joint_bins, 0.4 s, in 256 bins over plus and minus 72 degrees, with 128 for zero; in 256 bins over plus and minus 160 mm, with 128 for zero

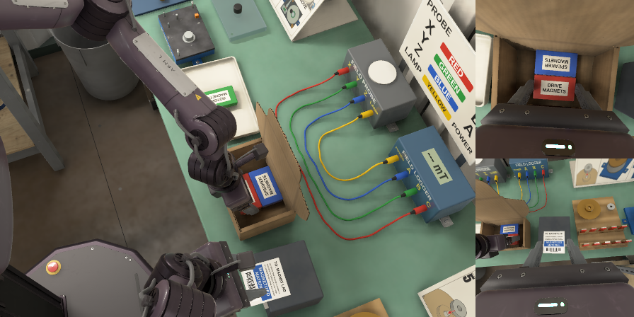R joints 54 60 -81 125 -44 -54 119, 466 -157 202, 60 8 -80, 12 -99 0, 49. L joints 54 21 -90 75 -50 -45 136, 512 63 31, 35 4 -94, 13 -99 0, 84. Torso joints 931. Base. Camera 385 -351 1142, 11 40 -91, 97 -24 1

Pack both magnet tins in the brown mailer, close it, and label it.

128 128 128 128 128 128 128 70 128 127 128 127 128 128 128 172 128 128 128 128
